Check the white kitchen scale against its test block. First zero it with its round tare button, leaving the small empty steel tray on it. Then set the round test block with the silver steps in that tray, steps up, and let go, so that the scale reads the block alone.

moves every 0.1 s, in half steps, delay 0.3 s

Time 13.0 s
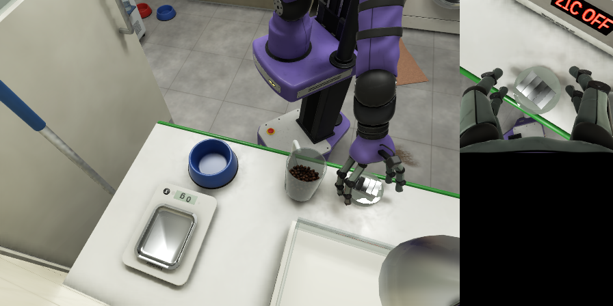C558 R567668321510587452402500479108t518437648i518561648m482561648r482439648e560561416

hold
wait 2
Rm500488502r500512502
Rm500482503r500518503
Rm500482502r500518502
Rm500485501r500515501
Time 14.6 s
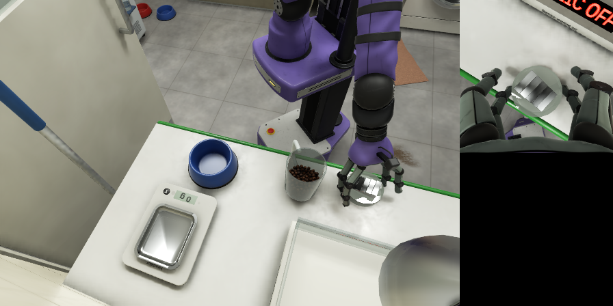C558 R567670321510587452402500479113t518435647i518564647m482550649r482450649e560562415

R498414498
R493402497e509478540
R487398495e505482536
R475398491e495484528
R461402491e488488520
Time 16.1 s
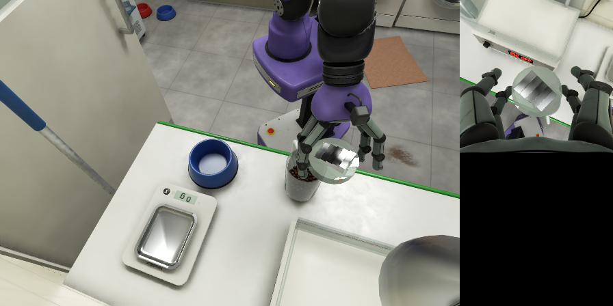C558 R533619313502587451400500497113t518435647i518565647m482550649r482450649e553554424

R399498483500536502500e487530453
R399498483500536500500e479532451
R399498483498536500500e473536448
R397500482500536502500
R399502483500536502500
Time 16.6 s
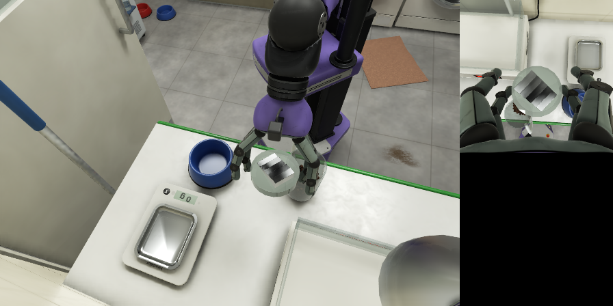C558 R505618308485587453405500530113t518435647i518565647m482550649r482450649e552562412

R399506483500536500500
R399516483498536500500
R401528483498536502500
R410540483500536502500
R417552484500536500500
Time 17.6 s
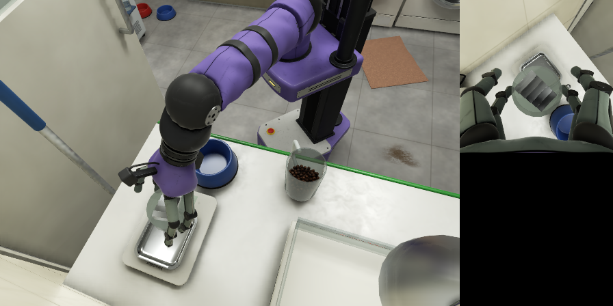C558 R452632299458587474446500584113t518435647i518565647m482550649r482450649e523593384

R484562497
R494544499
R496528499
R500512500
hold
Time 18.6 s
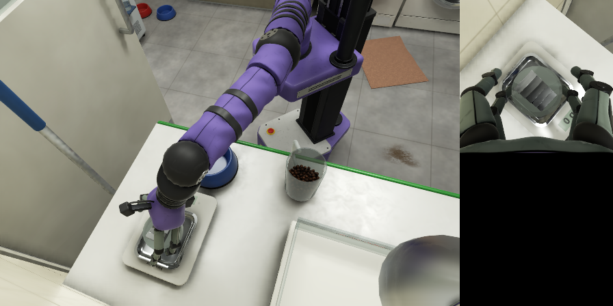C558 R442659297454587482463500593113t518435647i518565647m482550649r482450649e515611379

R505522495
R502518498
R500514502
R500510502
hold
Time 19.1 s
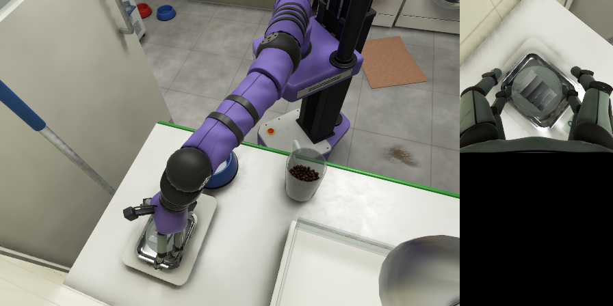C558 R442663296454587482463500593113t518435647i518565647m482550649r482450649e516612378

hold
hold
Rm500506500r500494500
Rm500509500r500491500
Rm500511499r500489499
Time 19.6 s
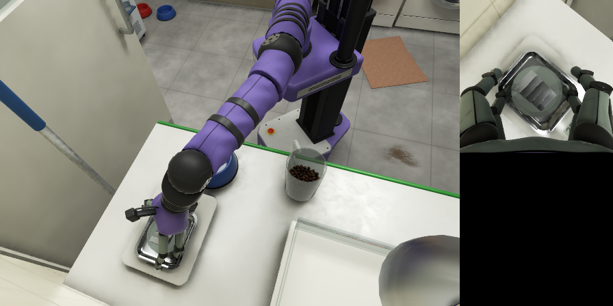C558 R442664297454587482463500593113t518435647i518565647m482550649r482450649e516613378

R500502500m500506499r500493499
Rm500498500r500499499
Rm500496499r500503499
Rm500495499
Rr500505499
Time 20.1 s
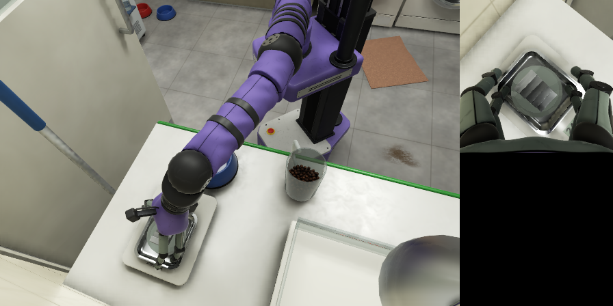C558 R442665297454587482463500593113t518435647i518565647m482560649r482440649e517613378

Rm500495499r500505500
Rm500498500r500506500
Rm500500501r500502500
Rm500501501r500501501
R500496500t500502500i500498500m500510499r500488499
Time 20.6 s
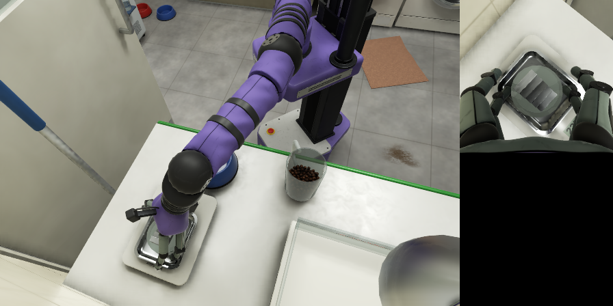C558 R442665297454587482463500593113t518435647i518565647m482554648r482446648e517613378

R500480500t500496500i500504500m500518498r500483499
R500460502t500493501i500510500m500520498r500480499
R504434509r500487499
R512418521t500494500
R525416541m500501500
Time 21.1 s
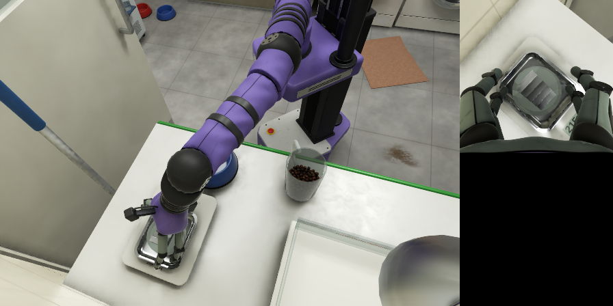C558 R442662297454587482463500593116t518434647i518566647m482565647r482435647e516613378

R533426559t500498499
R540438567
R537450564
R527464548
R516476532
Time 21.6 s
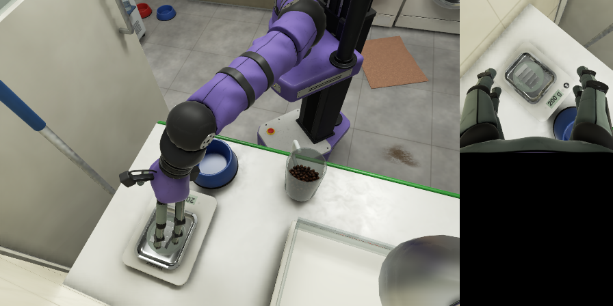C558 R448642307454587481462500593126t518426647i518574647m482575646r482426647e527597382

R507488516
hold
hold
hold
hold
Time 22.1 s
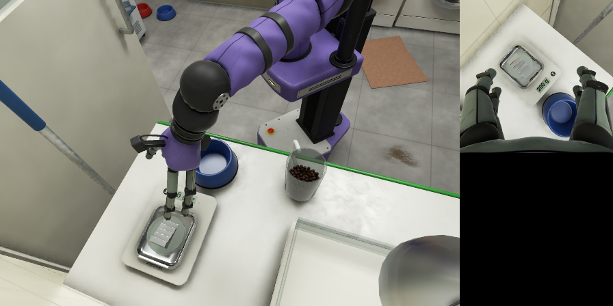C558 R453635316454587481462500593126t518426647i518574647m482575646r482426647e539584389

hold
hold
hold
hold
hold
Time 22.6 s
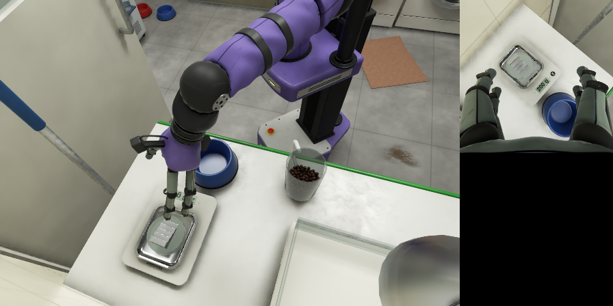C558 R453635316454587482463500593126t518426647i518574647m482575646r482426647e539585388

hold
hold
hold
hold
hold
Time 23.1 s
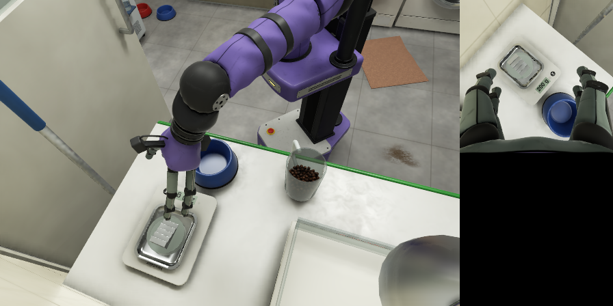C558 R453635316454587482463500593126t518426647i518574647m482575646r482426647e539585388

done
